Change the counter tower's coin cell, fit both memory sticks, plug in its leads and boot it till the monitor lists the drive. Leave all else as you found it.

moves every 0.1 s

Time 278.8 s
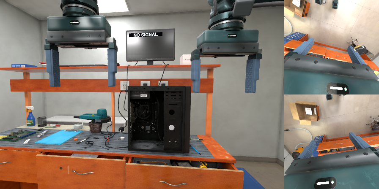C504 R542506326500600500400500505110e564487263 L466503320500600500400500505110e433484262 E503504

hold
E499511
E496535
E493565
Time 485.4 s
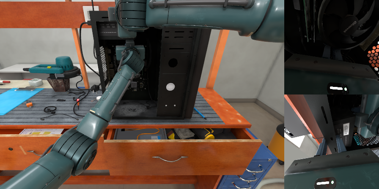C528 R477497379471500596500600500030e561502295 L481525413486489598401501486009e456571304 E500529

L501499501
hold
hold
L501498500
L501497500
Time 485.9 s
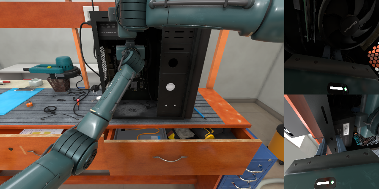C528 R477497379471500596500600500030e561502295 L481524413486489598401501486009e456570304 E500529

L501496500
L500497500
L500496500
L500495500
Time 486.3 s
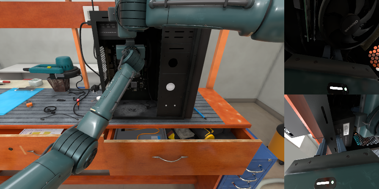C528 R477497379471500596500600500030e561502295 L481524413486490598401501486009e456570304 E500529

L501495500
L502495500
L503495500
L504495500
L505495500
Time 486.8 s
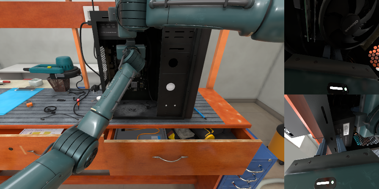C528 R477497379471500596500600500030e561502295 L482524413485490598401501485009e457569304 E500529

L505495500
R501498497 L504496500502504501500
L503497501503508500500
R501499497 L502497501503508500500
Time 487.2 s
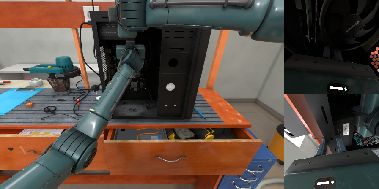C528 R477497379471500596500600500030e561502295 L482524414490488599400501490009e455570304 E500529

L502497500502506501500
L502497499502505501500
R501499496 L502497499502504500497
L502497499501503500500
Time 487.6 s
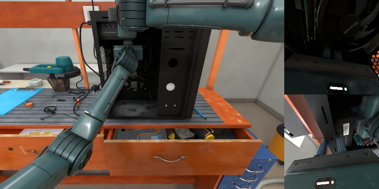C528 R477497379471500596500600500030e561502295 L482524414497486599400501497009e453572304 E500529

hold
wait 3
R501500496 L501498501
L501498502
R501501495 L501499503
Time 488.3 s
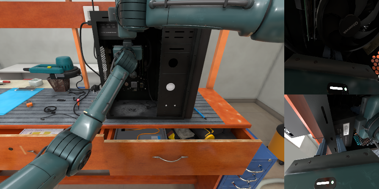C528 R477497380471500596500600500030e561502295 L482524414498486599400501499009e452572304 E500529

L500499504
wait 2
R501502494 L500500506
R501503493 L500500507
hold
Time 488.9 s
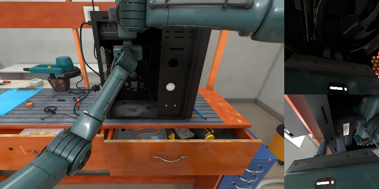C528 R477497380471500596500600500030e562503295 L482524415499486599400501499009e452572304 E500529

hold
R501502494 L500499505
R501501495 L500499503
R501499496 L500499502
R501498497 L501499501500500500510
L501499500500500500506
hold
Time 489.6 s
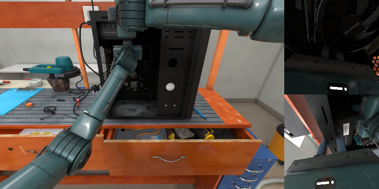C528 R477497379471500596500600500030e561502295 L482524415498487599400501499015e452572304 E500529

hold
hold
hold
L501499497
L501499495
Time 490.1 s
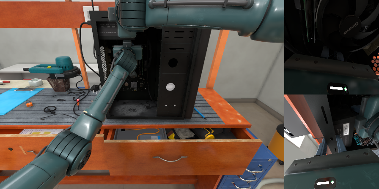C528 R477497379471500596500600500030e561502295 L482524414499486599400501499015e452572304 E500529

L500500494
L500500493
L501500493
L501499494
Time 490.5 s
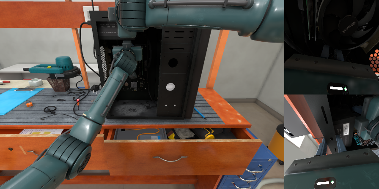C528 R477497379471500596500600500030e561502295 L482525412499487599400501499015e452574303 E500529

L501500494
hold
hold
L500500492
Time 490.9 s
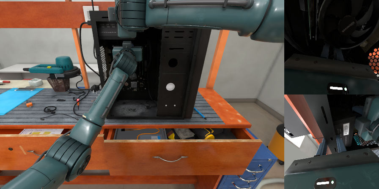C528 R477497379471500596500600500030e561502295 L482525411499486599400501499015e451575303 E500529

L501501485500500500505
L501503478e494515494
L501507472499499500500e494519491
L501513465498498501500e496525487
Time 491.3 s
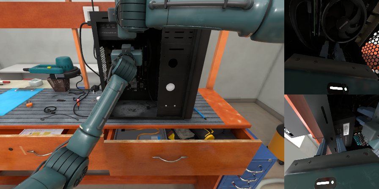C528 R477497379471500596500600500030e561503295 L482528401498487599400501498020e449582300 E500529

L502520460496498504500
L502521463496498514500
L503521470495499525500
L503521476495499531500
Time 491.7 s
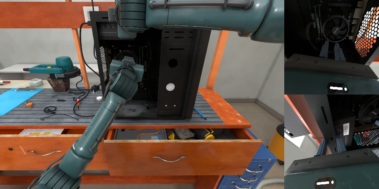C528 R477497379471500596500600500030e561503295 L483537386498494600403474496020e444592295 E500529

L503520478496500534500
L502521480496500535500
L502519481496500533500e473498500
L502518483496500534500
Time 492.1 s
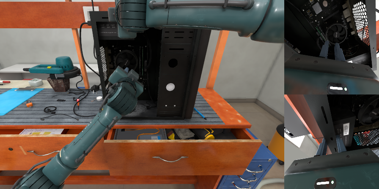C528 R477497379471500596500600500030e561502295 L484546378500499600429430499020e433593294 E500529

L501517487496501535500
L501517491496502536500
L501516495497502536500
L501515496497502535500
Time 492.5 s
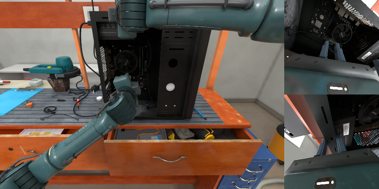C528 R477497379471500596500600500030e561503295 L484554374501505600476403505020e423589295 E500529

L500514496497501533500
L500515496497502534500e485483506
L500516497496502536500
L499515501495503536500
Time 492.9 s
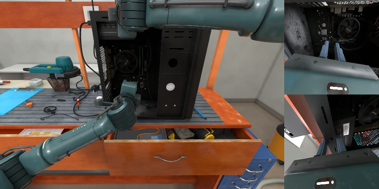C528 R477497379471500596500600500030e561502295 L484561373500510599528405510020e417582297 E500529

L499515504494505535500
L498514507493505533500
L498513507493505532500
L498514508492506533500
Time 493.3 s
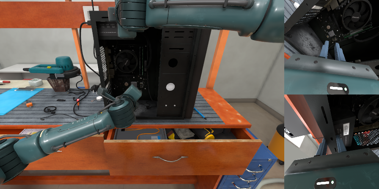C528 R477497379471500596500600500030e561502295 L483568377500521598572432514020e414574300 E500529

L497515508492506534500
L497514509492506534500
L497514509492506534500
L497516511490505531500
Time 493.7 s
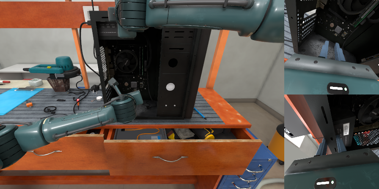C528 R477497379471500596500600500030e561502295 L482575381495531595597479512020e414566303 E500529

L496519516487503526500
L494522525483500514500
L494525532479497503500
L495524531480495498500
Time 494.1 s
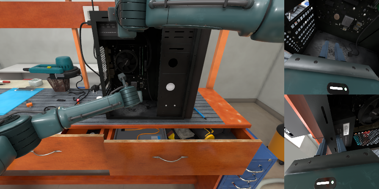C528 R477497379471500596500600500030e561502295 L479585394487555583599500516020e422561306 E500529

L496519524484495497500
L498509512491497498500
L500502503
L501499499500500499500
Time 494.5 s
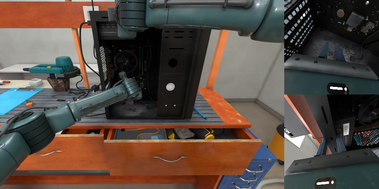C528 R477497379471500596500600500030e561502295 L478589399485564575598500520020e430559308 E500529

hold
L502500501
L512505508
L524509516501501500500
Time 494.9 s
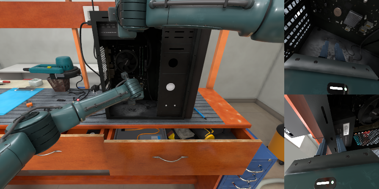C528 R477497379471500596500600500030e561502295 L482591401486564575598499519020e433559308 E500529

L529511519
L529511519
L526511517501501501500
L518512513
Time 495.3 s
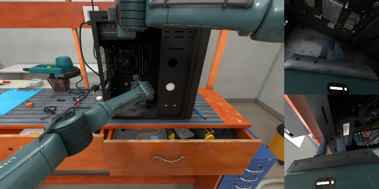C528 R477497379471500596500600500030e561502295 L493597409486564576598500518020e454559307 E500529

L510512509
L504511505
L500508501
Le509500496
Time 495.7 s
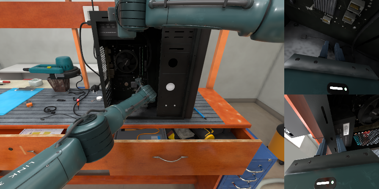C528 R477497379471500596500600500030e561502295 L495602412486563576598500518020e468558303 E500529

hold
hold
hold
L501499499500500500497e505497498
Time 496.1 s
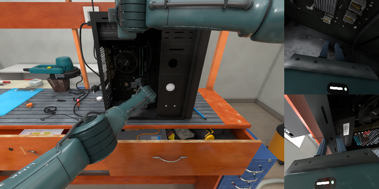C528 R477497379471500596500600500030e561503295 L495602412486563576598500518020e470558302 E500529

L501499499500500500496
hold
L499499500500500500497
hold
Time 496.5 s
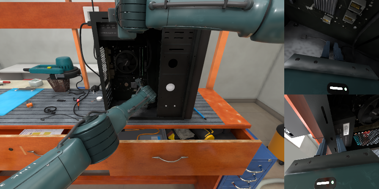C528 R477497379471500596500600500030e561503295 L495602412487564576598500518013e471557302 E500529

L500499499500500500497
hold
L501499499500500500497
hold
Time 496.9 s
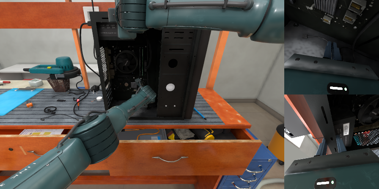C528 R477497379471500596500600500030e561503295 L495602412487564576598500518005e471557302 E500529

L501499499501500500497
hold
L500499499500500500500
hold
hold
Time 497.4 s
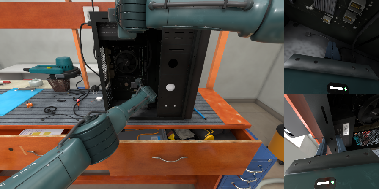C528 R477497379471500596500600500030e561503295 L495602412487563576598499518001e471557302 E500529

hold
hold
L500497500501502500500e476511508
L498496496501505500500e451522514
L495497490501506500500
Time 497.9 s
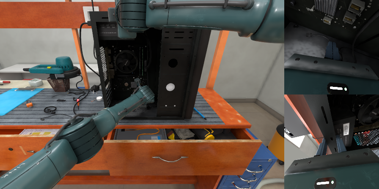C528 R477497379471500596500600500030e561503295 L494601411490563577599499513001e461562305 E500529

L496495489501506500500
L497495489501506500500
L494494484501508500500
L490494477502511500500
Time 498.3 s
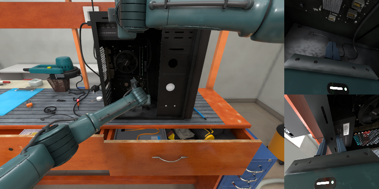C528 R477497379471500596500600500030e561503295 L491599404498561579600499502000e443568306 E500529

L488495472502512500500
L487497469502511500500
L488501472501507500500
L490504477500504500500
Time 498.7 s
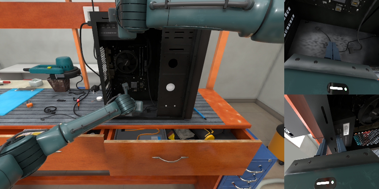C528 R477497379471500596500600500030e562503295 L486599392509559580599499489000e423574303 E500529

L493505482500502500500
L494506485
L496504490
hold
